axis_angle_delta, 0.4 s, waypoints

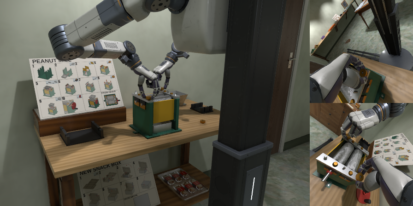R 478 -83 979, 0 0 -100, 6 100 0, 27, tips 14 26 125, 24 68 125, 6 67 125, -10 40 66, -21 39 60. L 358 72 979, 0 0 -100, 63 77 0, 25, tips 16 -29 124, 24 -68 126, 6 -70 125, -10 -40 65, -21 -39 59. Base. Camera -586 644 1261, 81 -52 -28, -54 -84 1

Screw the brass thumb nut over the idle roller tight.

right position: -0.2 -0.2 -0.1; rotation: 0.07 0.00 -1.00 5.6; gripper: 1.4; thumb: 0.2 1.1 -0.2; index: -0.1 -0.4 -0.1; middle: 0.0 -0.8 -0.2; ring: 0.0 0.0 -0.1; little: 0.0 0.0 -0.1
left position: 0.1 -0.1 0.0; rotation: 0.00 -0.01 -1.00 5.5; gripper: 0.8; thumb: -0.1 -1.2 -0.3; index: -0.1 1.1 -0.2; middle: 0.0 0.6 -0.2; ring: 0.0 0.0 0.0; little: 0.0 -0.1 0.0
base: 0.0 0.0 0.0
